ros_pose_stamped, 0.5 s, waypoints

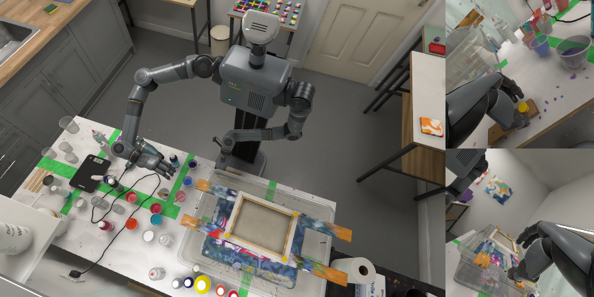R 539 -203 366, 0 63 -77, 1 77 63, 55, tips 17 11 124, 27 82 125, 6 83 125, -16 82 121. L 308 -47 41, 0 0 -100, -100 -7 0, 38, tips 17 -19 124, 26 -74 125, 6 -74 124, -13 -40 66. Base. Camera 804 178 1365, -42 -18 -89, -41 91 1
right_pose: {position: {x: 0.5393, y: -0.2026, z: 0.3656}, orientation: {x: 0.005, y: 0.942, z: 0.336, w: 0.000}}
right_gripper: {position: 0.0547}
right_thumb: {thumb_x: 0.0166, thumb_y: 0.0111, thumb_z: 0.1237}
right_index: {index_x: 0.0267, index_y: 0.0820, index_z: 0.1251}
right_middle: {middle_x: 0.0056, middle_y: 0.0826, middle_z: 0.1249}
right_ring: {ring_x: -0.0157, ring_y: 0.0820, ring_z: 0.1211}
left_pose: {position: {x: 0.3079, y: -0.0470, z: 0.0406}, orientation: {x: -0.731, y: 0.682, z: 0.002, w: 0.001}}
left_gripper: {position: 0.0382}
left_thumb: {thumb_x: 0.0165, thumb_y: -0.0192, thumb_z: 0.1239}
left_index: {index_x: 0.0260, index_y: -0.0737, index_z: 0.1247}
left_middle: {middle_x: 0.0056, middle_y: -0.0740, middle_z: 0.1243}
left_ring: {ring_x: -0.0131, ring_y: -0.0401, ring_z: 0.0664}
base: {forward: 0.0000, left: 0.0000, turn_left: 0.000}

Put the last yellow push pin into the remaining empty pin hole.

right_pose: {position: {x: 0.5389, y: -0.2029, z: 0.3654}, orientation: {x: 0.005, y: 0.942, z: 0.336, w: 0.000}}
right_thumb: {thumb_x: 0.0165, thumb_y: 0.0106, thumb_z: 0.1236}
right_index: {index_x: 0.0264, index_y: 0.0819, index_z: 0.1250}
right_middle: {middle_x: 0.0056, middle_y: 0.0828, middle_z: 0.1248}
left_pose: {position: {x: 0.3079, y: -0.0470, z: 0.0363}, orientation: {x: -0.731, y: 0.682, z: -0.002, w: 0.004}}
left_gripper: {position: 0.0319}
left_thumb: {thumb_x: 0.0165, thumb_y: -0.0242, thumb_z: 0.1239}
left_index: {index_x: 0.0260, index_y: -0.0697, index_z: 0.1247}
left_middle: {middle_x: 0.0056, middle_y: -0.0710, middle_z: 0.1243}
left_ring: {ring_x: -0.0133, ring_y: -0.0403, ring_z: 0.0657}
